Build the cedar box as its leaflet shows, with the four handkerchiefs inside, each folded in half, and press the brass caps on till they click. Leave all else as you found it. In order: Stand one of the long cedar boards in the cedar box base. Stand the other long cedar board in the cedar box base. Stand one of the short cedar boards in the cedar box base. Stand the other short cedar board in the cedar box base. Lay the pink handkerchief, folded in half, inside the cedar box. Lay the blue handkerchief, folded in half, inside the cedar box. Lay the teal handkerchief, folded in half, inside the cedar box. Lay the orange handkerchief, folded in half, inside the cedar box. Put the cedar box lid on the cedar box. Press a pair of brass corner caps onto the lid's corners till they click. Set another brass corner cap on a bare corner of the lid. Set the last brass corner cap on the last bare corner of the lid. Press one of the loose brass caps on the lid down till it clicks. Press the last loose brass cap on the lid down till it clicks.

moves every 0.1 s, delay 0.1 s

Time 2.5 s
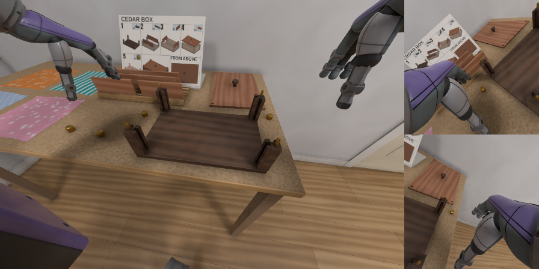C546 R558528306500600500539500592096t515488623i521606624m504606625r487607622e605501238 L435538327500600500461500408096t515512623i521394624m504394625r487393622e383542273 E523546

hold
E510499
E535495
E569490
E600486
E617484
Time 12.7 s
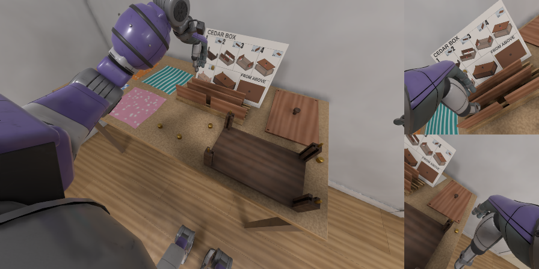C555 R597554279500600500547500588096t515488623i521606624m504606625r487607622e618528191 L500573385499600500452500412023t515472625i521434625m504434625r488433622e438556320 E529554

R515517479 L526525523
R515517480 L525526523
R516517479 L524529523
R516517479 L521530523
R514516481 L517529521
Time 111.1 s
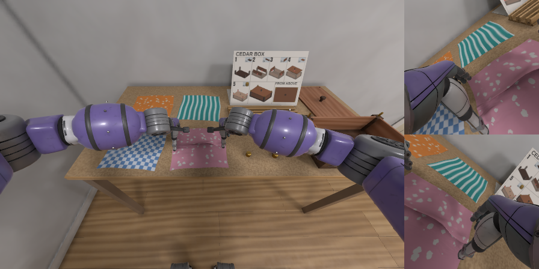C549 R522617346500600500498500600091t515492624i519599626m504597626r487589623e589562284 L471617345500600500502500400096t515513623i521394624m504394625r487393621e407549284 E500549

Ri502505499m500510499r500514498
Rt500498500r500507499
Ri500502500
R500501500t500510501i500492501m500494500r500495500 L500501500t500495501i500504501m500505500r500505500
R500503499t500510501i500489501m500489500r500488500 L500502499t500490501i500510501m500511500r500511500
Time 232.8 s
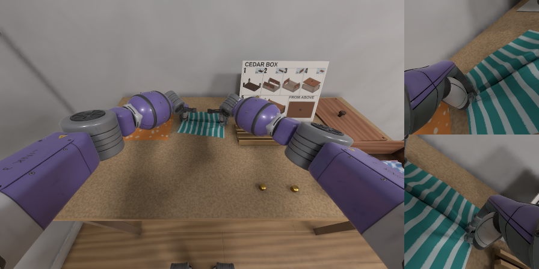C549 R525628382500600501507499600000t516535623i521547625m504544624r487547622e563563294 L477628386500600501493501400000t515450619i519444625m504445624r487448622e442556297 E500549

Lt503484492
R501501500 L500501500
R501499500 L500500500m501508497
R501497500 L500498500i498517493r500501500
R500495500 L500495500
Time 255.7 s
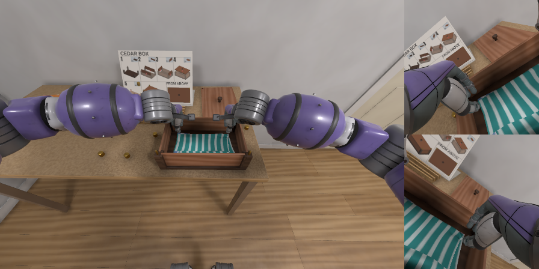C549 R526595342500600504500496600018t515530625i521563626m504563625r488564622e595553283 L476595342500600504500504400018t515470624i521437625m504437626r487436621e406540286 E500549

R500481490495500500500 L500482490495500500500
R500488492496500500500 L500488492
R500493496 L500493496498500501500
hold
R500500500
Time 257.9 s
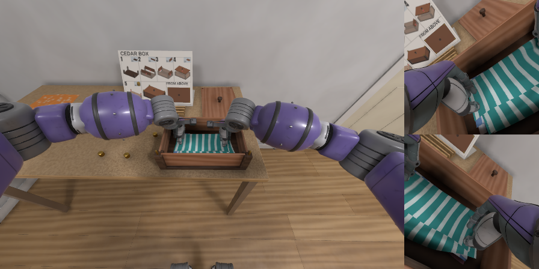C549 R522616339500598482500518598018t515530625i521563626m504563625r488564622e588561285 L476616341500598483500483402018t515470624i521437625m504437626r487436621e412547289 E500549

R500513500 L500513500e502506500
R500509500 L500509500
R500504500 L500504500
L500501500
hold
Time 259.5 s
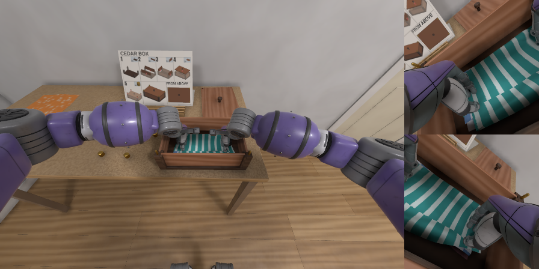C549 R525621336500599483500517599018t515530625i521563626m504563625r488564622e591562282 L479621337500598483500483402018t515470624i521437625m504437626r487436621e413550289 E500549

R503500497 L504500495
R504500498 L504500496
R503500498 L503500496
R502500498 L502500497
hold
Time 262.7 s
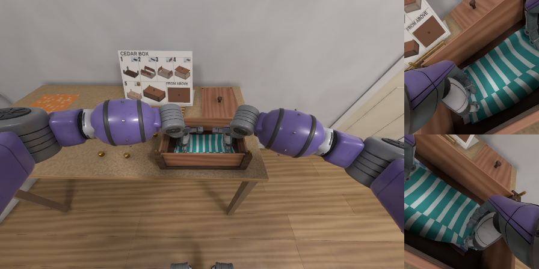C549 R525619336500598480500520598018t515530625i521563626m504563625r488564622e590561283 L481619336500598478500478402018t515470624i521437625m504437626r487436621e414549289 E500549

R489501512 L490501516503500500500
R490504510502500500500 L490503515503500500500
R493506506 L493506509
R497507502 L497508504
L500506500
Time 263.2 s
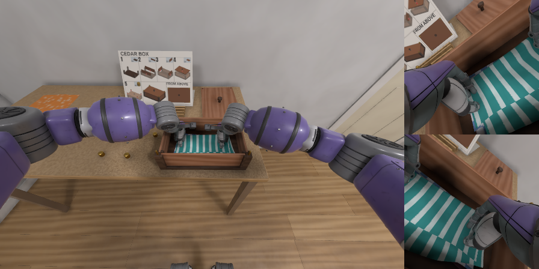C549 R520621341500598482500518598018t515530625i521563626m504563625r488564622e585563286 L476621343500598482500482402018t515470624i521437625m504437626r487436621e413549289 E500549

R501502500
hold
L500500500
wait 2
R501500499 L501500499
R502500498 L502500497m500500499
R503500497 L503500495499500500500
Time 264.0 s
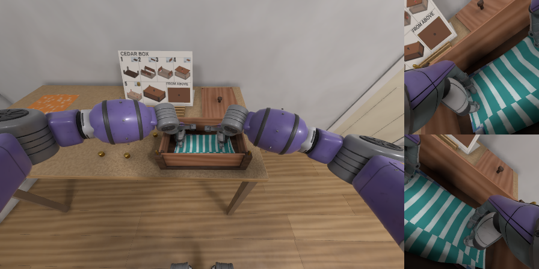C549 R521622341500598483500517598018t515530625i521563626m504563625r488564622e586563285 L476622342500598482500482402018t515470624i521437625m504437626r487436621e413550289 E500549

R503500497499500500500 L503500494
R503500496 L504500494498500500500
R504500496e505496499 L504500494m500500501
R504500496 L504500494498500500500
R504500496499500500500 L504500493
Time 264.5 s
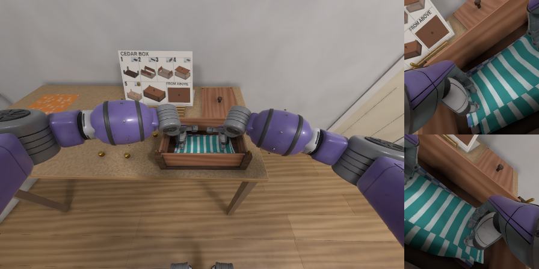C549 R523622339500598482500518598018t515530625i521563626m504563625r488564622e588562284 L478622339500598480500480402018t515470624i521437625m504437625r487436621e414550289 E500549

R504500496 L504500493499500500500
R504500496 L504500493499500500500
R504500496 L505500493498500500500
R504500496499500500500 L504500494498500500500
R504500496 L504500494498500500500
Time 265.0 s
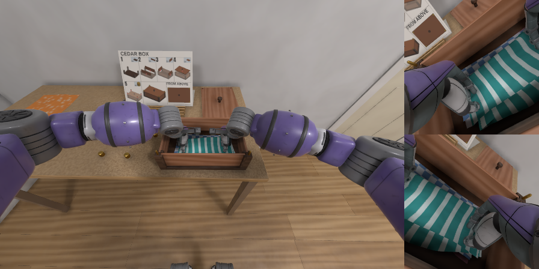C549 R525622337500598481500519598018t515530625i521563626m504563625r488564622e590562283 L480622335500597477500477403018t515470624i521437625m504437626r487436621e414550289 E500549

R504500496 L504500494
R504500496499500500500 L504500493499500500500
R503500496 L503500494498500500500
R503501497 L503500495
R503501498 L502500497
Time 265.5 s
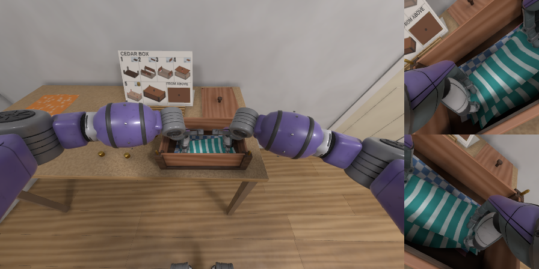C549 R527622335500598479500521598018t515530625i521563626m504563625r488564622e592562282 L482622332500597474500474403018t515470624i521437625m504437626r487436621e415551290 E500549

L501500498
hold
L500500500
hold
R500499500 L500499500
R500495500 L500495500
R500489500 L500489500e498491502
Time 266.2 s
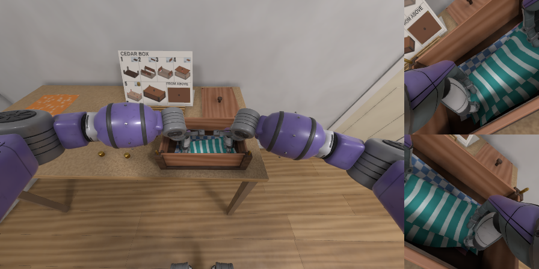C549 R527621334500598479500521598018t515530625i521563626m504563625r488564622e593561281 L483621331500597474500474403018t515470624i521437625m504437626r487436621e415550290 E500549

R499482501 L499482501
R499478501501500500500 L498477503502500500500
R499474503503500500500 L496474505505500500500
R499475503505500500500 L495475505507500500500
R499476504506500500500e504489502 L494476506507500500500
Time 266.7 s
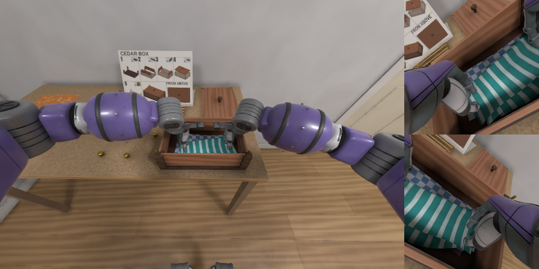C549 R527611335500598482500518598018t515530625i521563626m504563625r488564622e594557282 L482610333500598479500479402018t515470624i521437625m504437626r487436621e412544289 E500549

R498476504506500500500 L494476507507500500500
R498476504506500500500 L494476507507500500500
R498475504506500500500 L494477506507500500500e493487497
R498475504506500500500 L494476507507500500500
R498476504505500500500 L495476507507500500500
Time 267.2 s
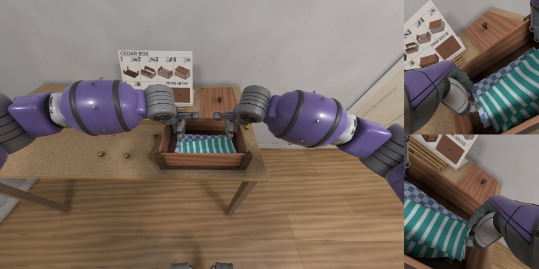C549 R526596338500600495500505600018t515530625i521563626m504563625r488564622e595552284 L478596337500600494500494400018t515470624i521437625m504437626r487436621e407538287 E500549

R499482503504500500500 L496482505505500500500
R499486503503500500500 L497487504504500500500
R500493502502500500500 L498493502
hold
hold
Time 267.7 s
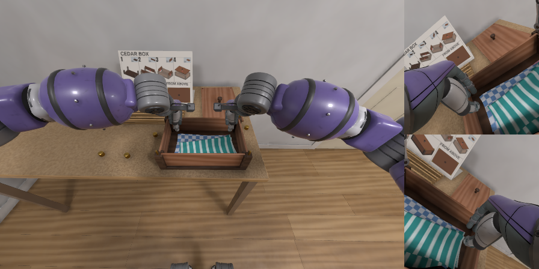C549 R525590340500600500500500600018t515530625i521563626m504563625r488564622e595551284 L476591339500600500500500400018t515470624i521437625m504437626r487436621e406536286 E500549

L500500500
hold
B500501500
B500502500
B501504500
B501505500
B501507500
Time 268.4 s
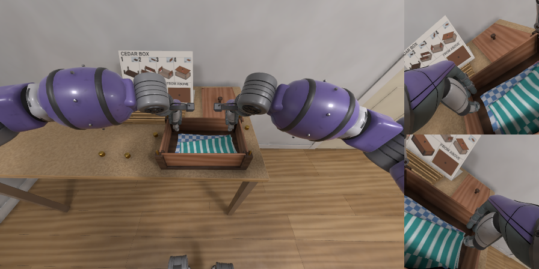C549 R525590340500600500500500600018t515530625i521563626m504563625r488564622e595551284 L476590339500600500500500400018t515470624i521437625m504437626r487436621e405536287 E500549

B501508500
B501510500
B502511500
B502513499
B502514499
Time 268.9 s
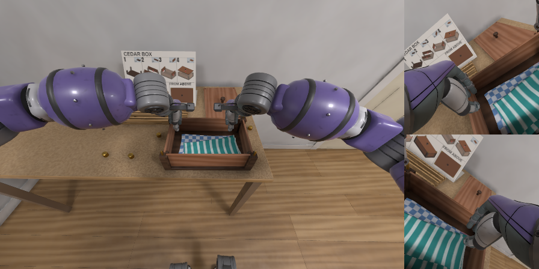C549 R525590340500600500500500600018t515530625i521563626m504563625r488564622e595551284 L476591339500600500500500400018t515470624i521437625m504437626r487436621e406536286 E500549

B502515500
B502517500
B502518500
B503519500
B503521500
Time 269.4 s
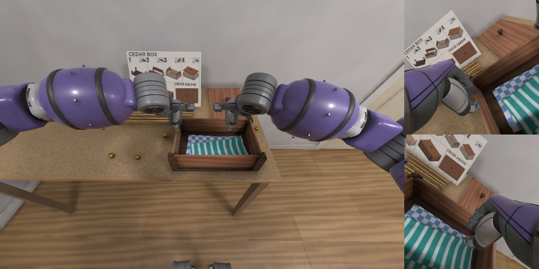C549 R525590340500600500500500600018t515530625i521563626m504563625r488564622e594551285 L476591339500600500500500400018t515470624i521437625m504437626r487436621e405536287 E500549

B503522499
B504524499
B504525499
B504526500
B504526500
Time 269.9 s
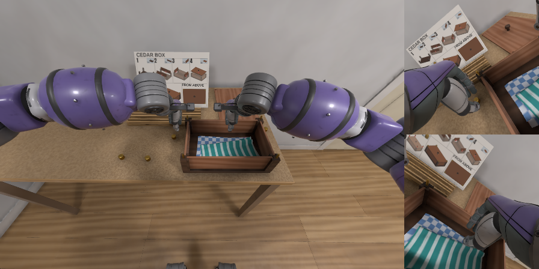C549 R525590340500600500500500600018t515530625i521563626m504563625r488564622e594551284 L476591339500600500500500400018t515470624i521437625m504437626r487436621e404536287 E500549

B504527500
B504530499
B504530499
B504532499
B504532500
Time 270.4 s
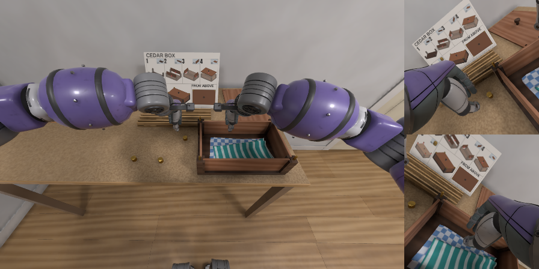C549 R525590340500600500500500600018t515530625i521563626m504563625r488564622e594551284 L476591339500600500500500400018t515470624i521437625m504437626r487436621e404536287 E500549

B505533500
B505534499
B505536499
B505536499
B506537499
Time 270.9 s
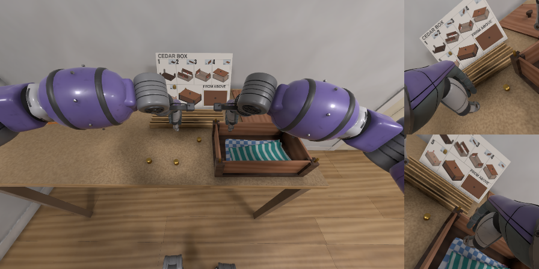C549 R525590340500600500500500600018t515530625i521563626m504563625r488564622e593551284 L476591339500600500500500400018t515470624i521437625m504437626r487436621e404536287 E500549

B506538499
B505538500
B505538500
B506540499
B506540499
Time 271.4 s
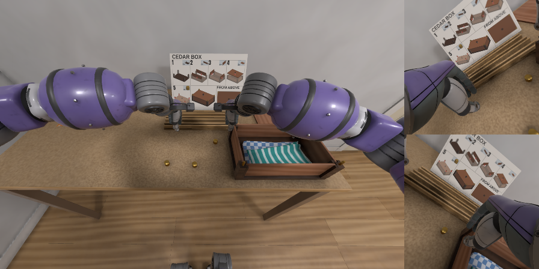C549 R525590340500600500500500600018t515530625i521563626m504563625r488564622e593551285 L476590339500600500500500400018t515470624i521437625m504437626r487436621e404536287 E500549

B506540499
B506540499
B506541499
B506542499
B506542500
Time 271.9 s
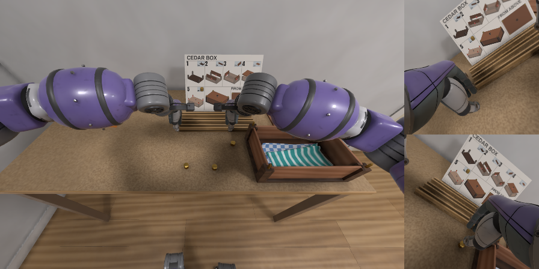C549 R525590340500600500500500600018t515530625i521563626m504563625r488564622e593551285 L476590339500600500500500400018t515470624i521437625m504437626r487436621e403536287 E500549

B506542500
B506542499
B506542499
B506542499
B506542499
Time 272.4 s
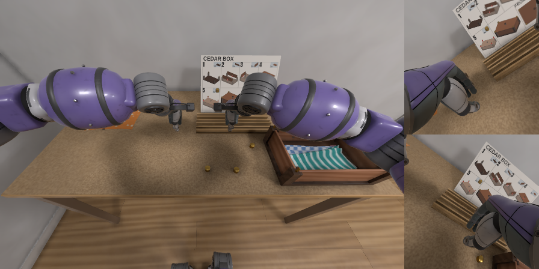C549 R525590340500600500500500600018t515530625i521563626m504563625r488564622e593551285 L476590339500600500500500400018t515470624i521437625m504437626r487436621e403536287 E500549

B506542499
B506543499
B506542499
B506541499
B506542500
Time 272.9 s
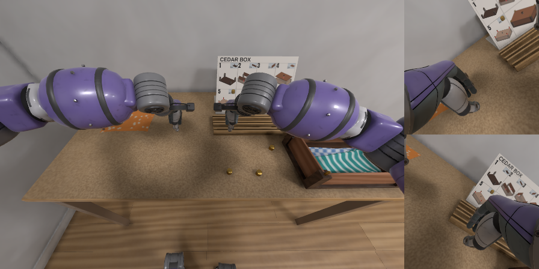C549 R526590340500600500500500600018t515530625i521563626m504563625r488564622e593551285 L477591339500600500500500400018t515470624i521437625m504437626r487436621e404536287 E500549

B506541500
B505540499
B506541499
B506540499
B506539499
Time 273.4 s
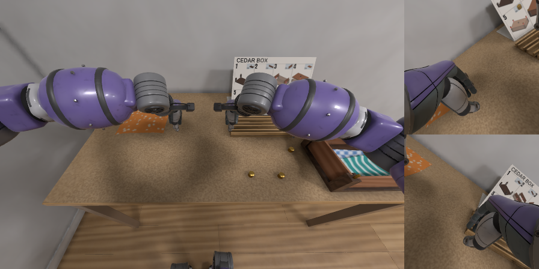C549 R525590340500600500500500600018t515530625i521563626m504563625r488564622e593551285 L476590339500600500500500400018t515470624i521437625m504437626r487436621e403536287 E500549

B505538499
B505538500
B505537500
B505536499
B505535499
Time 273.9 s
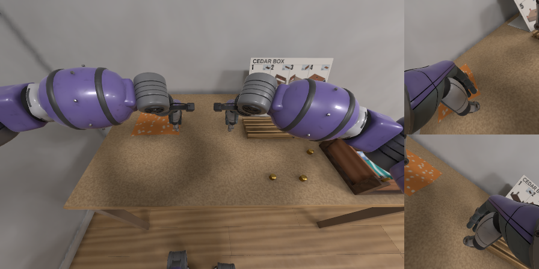C549 R526590340500600500500500600018t515530625i521563626m504563625r488564622e594551285 L477591339500600500500500400018t515470624i521437625m504437626r487436621e404536287 E500549

B505535499
B505535499
B505534499
B505532500
B505531500
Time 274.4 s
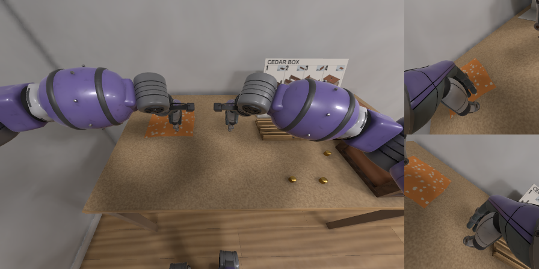C549 R526590340500600500500500600018t515530625i521563626m504563625r488564622e594551285 L477591339500600500500500400018t515470624i521437625m504437626r487436621e404536287 E500549

B504530500
B504529499
B504528499
B504527499
B503525500
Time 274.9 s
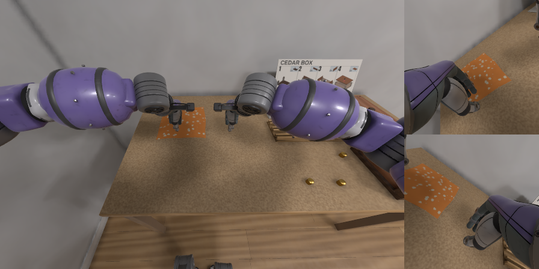C549 R525590340500600500500500600018t515530625i521563626m504563625r488564622e594551284 L476591339500600500500500400018t515470624i521437625m504437626r487436621e405536287 E500549

B503524500
B503523500
B504522499
B503521499
B503519500
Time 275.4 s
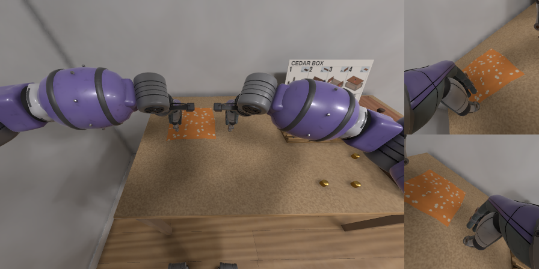C549 R526590340500600500500500600018t515530625i521563626m504563625r488564622e594551284 L477591339500600500500500400018t515470624i521437625m504437626r487436621e405536287 E500549

B502518500
B502516500
B502515499
B502513500
B502512500
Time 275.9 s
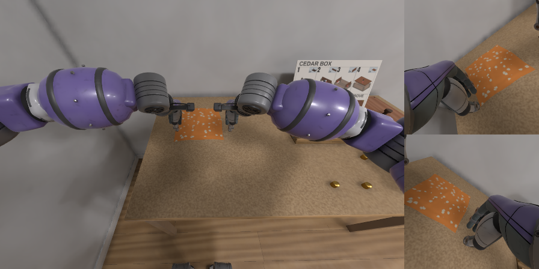C549 R525590340500600500500500600018t515530625i521563626m504563625r488564622e595551284 L476591339500600500500500400018t515470624i521437625m504437626r487436621e405536287 E500549

B502511500
B502510499
B501508500
B501506500
B500504500
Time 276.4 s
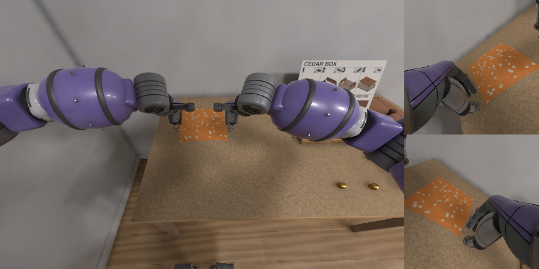C549 R526590340500600500500500600018t515530625i521563626m504563625r488564622e595551284 L477591339500600500500500400018t515470624i521437625m504437626r487436621e406536286 E500549

B500503500
hold
hold
hold
hold
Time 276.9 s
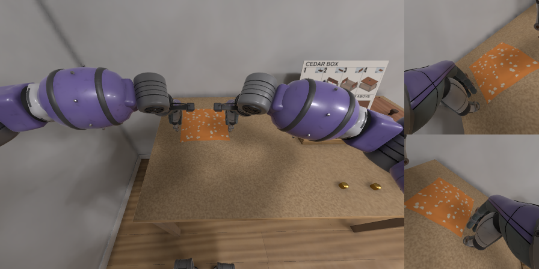C549 R525590340500600500500500600018t515530625i521563626m504563625r488564622e595551284 L476591339500600500500500400018t515470624i521437625m504437626r487436621e406536286 E500549

R500501502t500496500i500505500m500505500r500505500 L500501502t500505500i500494500m500495500r500495500
R500502505t500490500i500511500m500511500r500510500 L500503505t500511500i500489500m500489500r500490500
R501504509t500485500i500515500m500514500r500513500 L500504509t500515500i500485500m500486500r500486500
R501506512m500511500r500511500 L500505511m500489500r500489500
R501507515500499500500 L500507514500499500500
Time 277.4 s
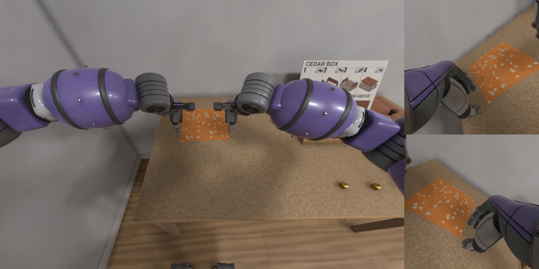C549 R526592342500600500500500600042t515518625i521576626m504575625r488575622e594551285 L477592342500600500500500400042t515482625i521424625m504424626r487424622e407537287 E500549

R501508517 L500509517
R501510520m500501500 L501510520
R502511523 L501511522
R502511524501499500500 L501511523501499500500
R502511524 L500511524e512503507
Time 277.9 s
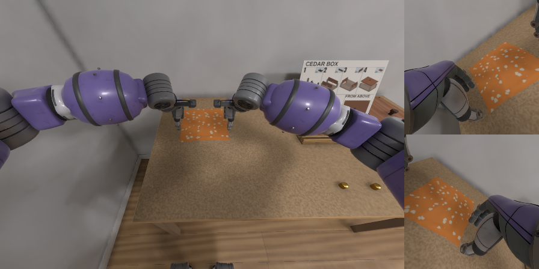C549 R527597354500600500498500600050t515514625i521579626m504579625r488580622e590553287 L477597353500600500502500400049t515486625i521421625m504421626r487420621e412540290 E500549

R502511524 L500511523
R502511524e489500506 L500511524501499500500
R501511525501499500500e488499507 L501512524
R502511524 L501512523
R502513524 L500513523
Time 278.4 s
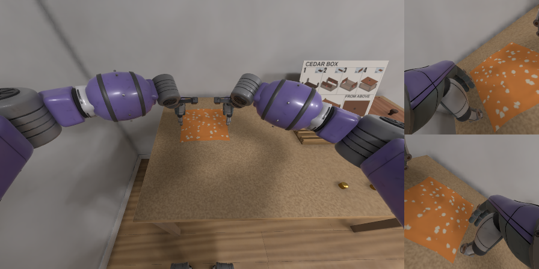C549 R527603366500600500497500600050t515514625i521579626m504579625r488580622e584554290 L477603365500600500503500400049t515486625i521421625m504421626r487420621e419543294 E500549

R502512523501499500500 L500512522501499500500
R502514522 L501514521
R501516521 L501516521501499500500
R501518519500499500500 L501518518
R501520516 L500521515
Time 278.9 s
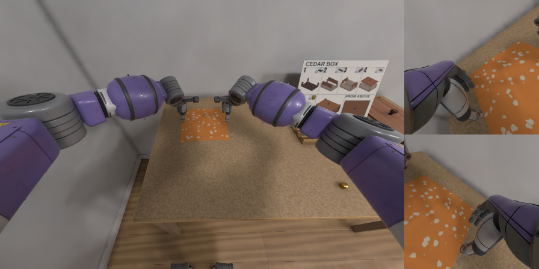C549 R528610378500600501496499600050t515514625i521579626m504579625r488580622e575556294 L477611376500600500504500400049t515486625i521421625m504421626r487420621e429547297 E500549

R501523512 L500523512
R500524509501500500500 L500524508500499500500
R500524506 L501522505e514509501
R500520504 L500520504e511507500
R500518502 L500517502
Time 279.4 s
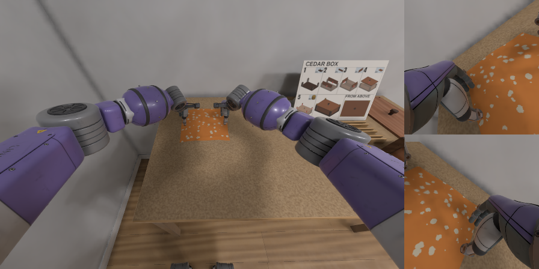C549 R528623383500600501495499600050t515514625i521579626m504579625r488580622e567561294 L477623381500600500505500400049t515486625i521421625m504421626r487420621e437553297 E500549

R500515501 L500514500
R500510500 L500510500
R500507500 L500507500
L500504500
hold
